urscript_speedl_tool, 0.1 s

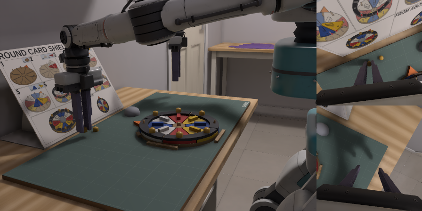R 71 255 1256, 1 100 0, 17 0 99, 71. L -224 315 837, 0 100 0, 64 0 77, 16. Base. Camera 359, -1 29 96, 100 2 0

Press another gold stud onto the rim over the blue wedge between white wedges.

speedl(in_tool([0.000, 0.000, 0.000, 0.00, 0.00, 0.00]), a=5) # right
rq_move(113) # right
speedl(in_tool([-0.033, 0.048, -0.087, 0.00, 0.00, 0.00]), a=5) # left
rq_move(255) # left
set_base([0.000, 0.000, 0.00])
